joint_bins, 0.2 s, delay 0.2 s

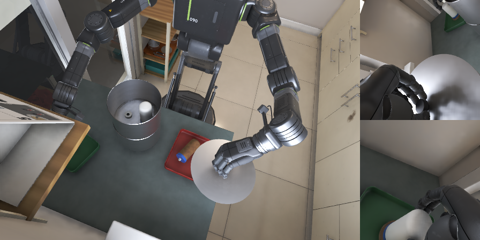R joints 75 31 -86 36 61 -47 42, 691 -398 127, 0 0 -100, 91 -42 0, 43, tips 15 18 124, 24 77 125, 6 77 125, -10 40 62, -21 40 56. L joints 78 29 -37 52 77 -81 -61, 662 252 363, 30 3 -95, -37 93 -9, 16, tips 13 -31 124, 21 -62 125, 4 -63 124, -12 -59 122, -28 -61 109. Torso joints 385. Base. Camera 925 129 1028, -48 -8 -87, -33 94 9

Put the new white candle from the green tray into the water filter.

141 145 116 161 126 126 139 76 128 128 128 128 128 128 128 128 128 128 128 126 128 128 127 128 128 128 128 128 128 128 4 128 128 128 128 128 128 128 128 128 128 128 128 128 128 128 128 128 128 128
